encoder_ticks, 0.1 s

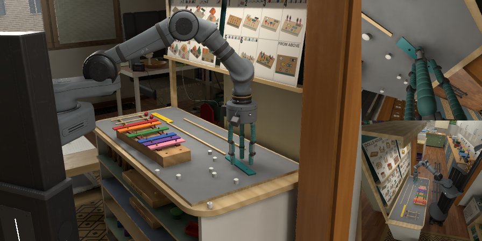R joints 40 23 58 82 -13 47 -122, 374 -498 35, -1 -1 -100, 74 -67 0, 53. Torso joints 765. Base. Camera -839 -883 586, 85 43 -31, 44 -90 -4
2507,2310,2707,2976,1897,2583,655,53,765,0,0,2048

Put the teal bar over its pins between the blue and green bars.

2507,2310,2716,2973,1899,2575,656,53,765,0,0,2048
